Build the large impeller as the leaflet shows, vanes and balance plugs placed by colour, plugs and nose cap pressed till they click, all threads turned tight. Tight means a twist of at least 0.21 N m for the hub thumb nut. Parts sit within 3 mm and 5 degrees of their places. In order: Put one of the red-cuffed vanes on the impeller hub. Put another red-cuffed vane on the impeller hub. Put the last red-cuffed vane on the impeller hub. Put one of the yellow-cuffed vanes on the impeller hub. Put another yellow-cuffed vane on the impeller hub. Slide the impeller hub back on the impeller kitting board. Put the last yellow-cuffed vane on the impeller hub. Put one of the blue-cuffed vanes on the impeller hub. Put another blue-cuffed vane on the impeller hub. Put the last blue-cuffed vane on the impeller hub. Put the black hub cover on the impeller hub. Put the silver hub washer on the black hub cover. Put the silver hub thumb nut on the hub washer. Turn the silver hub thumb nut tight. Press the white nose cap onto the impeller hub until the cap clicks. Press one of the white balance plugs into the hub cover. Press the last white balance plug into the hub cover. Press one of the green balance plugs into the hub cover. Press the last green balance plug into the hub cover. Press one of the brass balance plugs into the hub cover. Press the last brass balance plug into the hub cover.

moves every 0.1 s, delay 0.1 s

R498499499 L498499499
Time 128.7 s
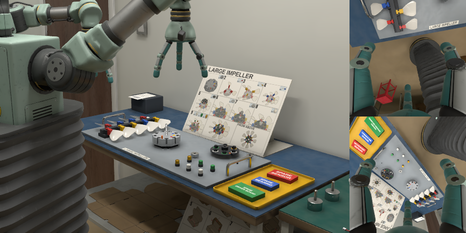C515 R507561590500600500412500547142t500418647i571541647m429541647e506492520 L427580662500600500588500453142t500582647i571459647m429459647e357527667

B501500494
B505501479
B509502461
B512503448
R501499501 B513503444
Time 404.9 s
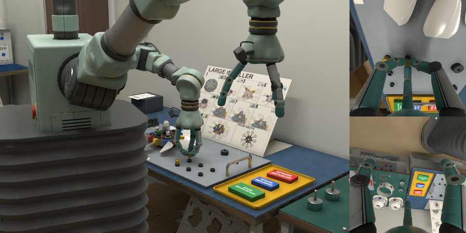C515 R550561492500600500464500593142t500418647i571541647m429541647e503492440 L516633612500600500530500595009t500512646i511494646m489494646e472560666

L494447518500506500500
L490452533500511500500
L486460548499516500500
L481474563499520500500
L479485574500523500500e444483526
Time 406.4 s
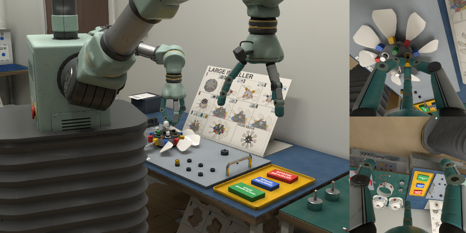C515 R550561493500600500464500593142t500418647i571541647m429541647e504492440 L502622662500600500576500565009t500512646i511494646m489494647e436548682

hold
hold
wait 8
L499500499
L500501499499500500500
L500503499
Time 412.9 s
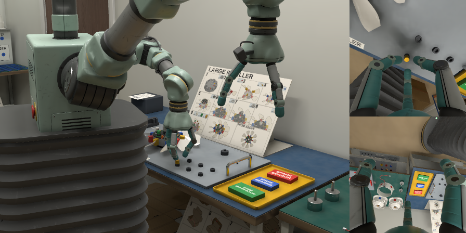C515 R550561492500600500464500593142t500418647i571541647m429541647e504492440 L506633602500600500598500521029t500522647i520489647m481489647e476556663

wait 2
L498499501
L498499502
hold
L499499501
hold
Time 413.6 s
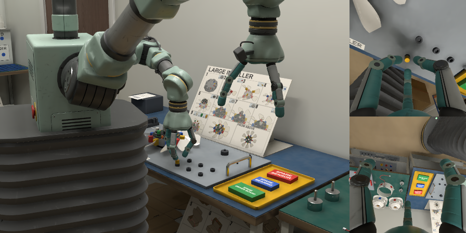C515 R550561492500600500464500593142t500418647i571541647m429541647e504492440 L506633603500600500598500521029t500522647i520489647m481489647e476556663

hold
L498504500t500495500i495502500m504503500
L497508501
L496512501t500495500i495502500m505503500
L497511501t500495500i495503500m505502500
L498509501t500495500i496503500m505502500
L499506500t500495500i495503500m505503500
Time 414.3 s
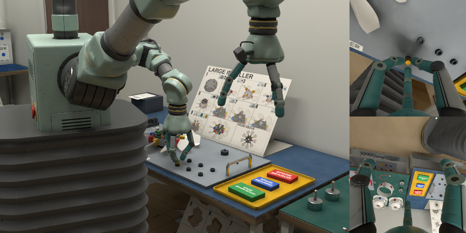C515 R550561492500600500464500593142t500418647i571541647m429541647e504492440 L505636603500600500598500521017t500516647i514492647m486492647e475558663

L499503500t500497500i495503500m505503500
Lt500499499i498501499m502502499
Lt500494497i492504495m508505495
Lt500489494i486508491m514508491
Lt500486493i483509489m517509489
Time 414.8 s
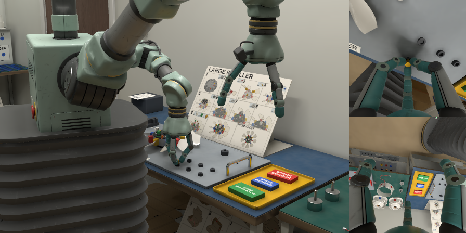C515 R550561492500600500464500593142t500418647i571541647m429541647e504492440 L505637603500600500598500521010t500513647i511494647m489494647e475559663

Li484509490
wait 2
L499489501
L499478501
L499464504500501500500
L498456509500503500500
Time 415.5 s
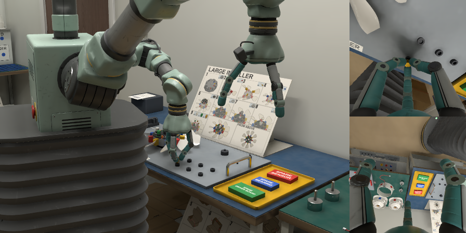C515 R550561492500600500464500593142t500418647i571541647m429541647e504492440 L505634603500600500598500521008t500512646i510494646m489494646e475558664

L498453522500507500500
L497455536500511500500
L497466554500517500500
L496479569500522500500
L496490579500525500500e442483529
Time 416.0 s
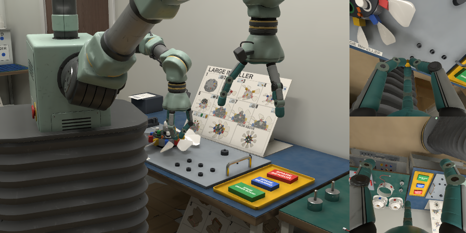C515 R550561492500600500464500593142t500418647i571541647m429541647e504492440 L505618615500600500600500508008t500512646i510494646m489494646e467545670

L496496582500526500500
L496499578500525500500
L496502570500523500500
L497508555500519500500
L497514539500514500500
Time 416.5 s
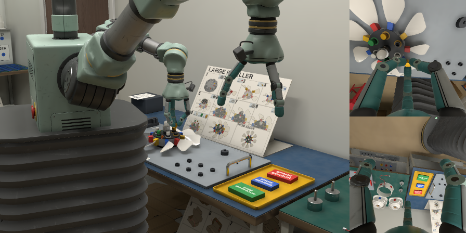C515 R550561492500600500464500593142t500418647i571541647m429541647e504492440 L504618645500600500597500476008t500512646i510494646m489494646e446541679

L498516523
L499515511501504500500
L499510504
hold
hold
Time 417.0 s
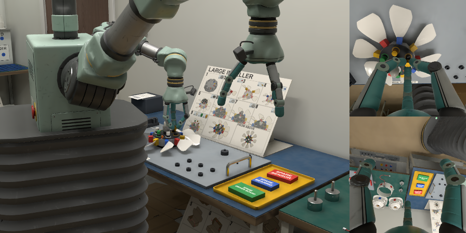C515 R550561493500600500464500593142t500418647i571541647m429541647e504492440 L503623653500600500594500466008t500512646i510494646m489494646e442544681

hold
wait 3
L500499498
hold
hold
hold
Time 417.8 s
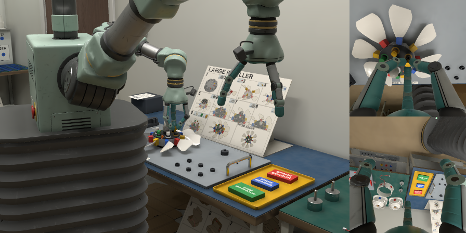C515 R550561492500600500464500593142t500418647i571541647m429541647e504492440 L503624652500600500594500466008t500512646i510494646m489494646e442544680

hold
L499498500t500488494i485510490
hold
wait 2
L499499500500500499500
L500500501
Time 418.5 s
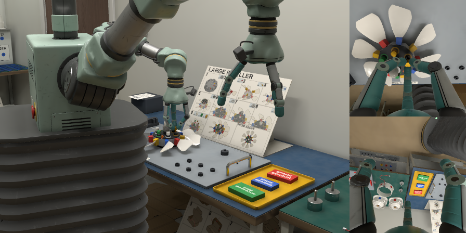C515 R550561492500600500464500593142t500418647i571541647m429541647e504492440 L503623652500600500594500466008t500512646i511494646m490494646e442544680

L500501501
L500502500
L499502500
L499503499
L499503500
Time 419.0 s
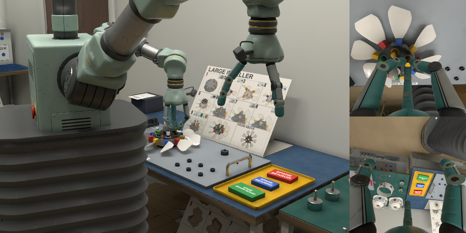C515 R550561492500600500464500593142t500418647i571541647m429541647e504492440 L504624653501600500594500466008t500512646i511494646m490494646e442544681

L499504500
L499505500
L499507499
L498508500
L498508500
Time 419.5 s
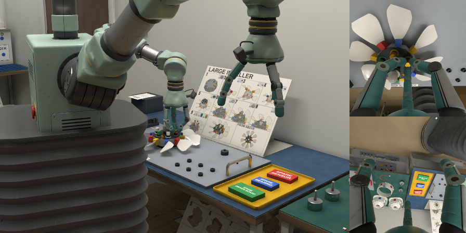C515 R550561492500600500464500593142t500418647i571541647m429541647e504492440 L504627653501600500594499466008t500512646i511495646m490494646e442545681

L497510500
L497512500
L497512500
hold
L497505501
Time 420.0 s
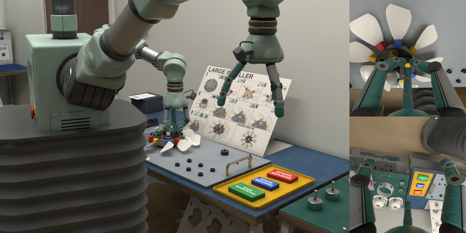C515 R550561492500600500464500593142t500418647i571541647m429541647e504492440 L504627653502600500594499466008t500512646i511495645m490494645e442546681

L498499501
L498496500
L498494500
hold
hold
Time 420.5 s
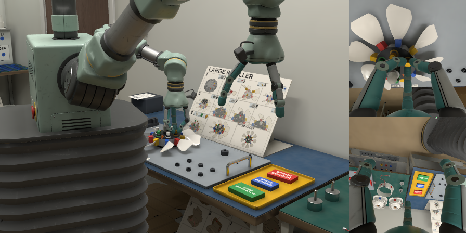C515 R550561493500600500464500593142t500418647i571541647m429541647e504492440 L504627653500600500594500466008t500513646i511495646m490494646e442546681

hold
L499496499
hold
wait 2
L500498499t500494497i491505496m508505496
L500499499t500501500i500501500m500501500
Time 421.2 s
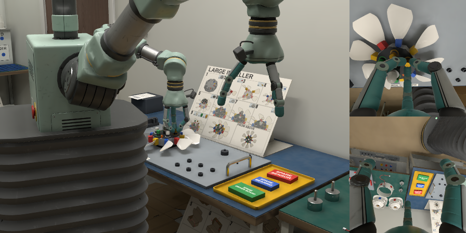C515 R550561493500600500464500593142t500418647i571541647m429541647e503492440 L503626653500600500594500466009t500512646i511495646m490494646e442546681

Lt500502500i501500500m499499500
Lt500502500i502499500m498499500
Lt500503499i503498499m497498499
L499497500t500507500i507496500m493496500
L498489500t500509500i508495500m492495500
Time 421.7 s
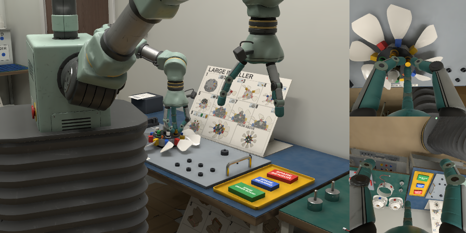C515 R550561492500600500464500593142t500418647i571541647m429541647e504492440 L504626653501600500594499466015t500516646i514494646m487492646e442546681

L498478500i506495500m493496500
L498465498m496498500
L498455496e497476498
L495450490
L492449484
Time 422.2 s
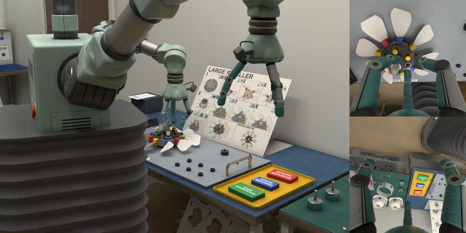C515 R550561493500600500464500593142t500418647i571541647m429541647e504492440 L504618652501600500594499466033t500525646i521488646m479488646e441542681

L490454480
L489461478
L491472481500500501500
L493481484
L495489490
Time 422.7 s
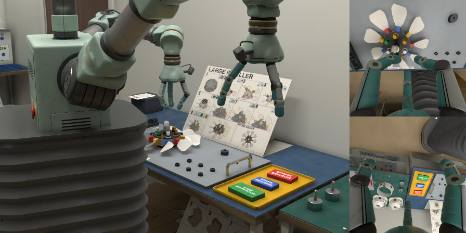C515 R550561492500600500464500593142t500418647i571541647m429541647e504492440 L501601646501600500594499466033t500525646i521488646m479488646e439533680

hold
L498497498
hold
hold
hold
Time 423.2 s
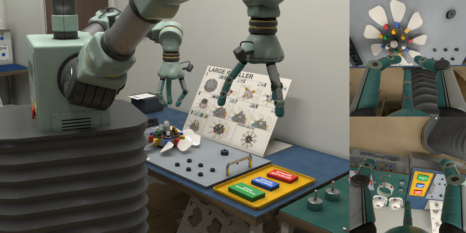C515 R550561492500600500464500593142t500418647i571541647m429541647e504492440 L500599643500600500594500466033t500525646i521488646m479488646e439532679

hold
hold
hold
hold
hold
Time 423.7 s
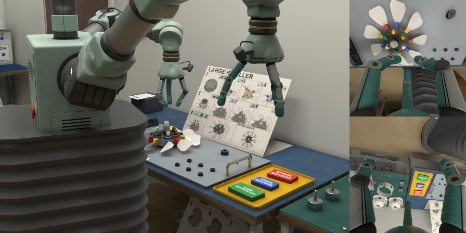C515 R550561492500600500464500593142t500418647i571541647m429541647e504492440 L500599643500600500594500466033t500525646i521488646m479488646e439532679

done
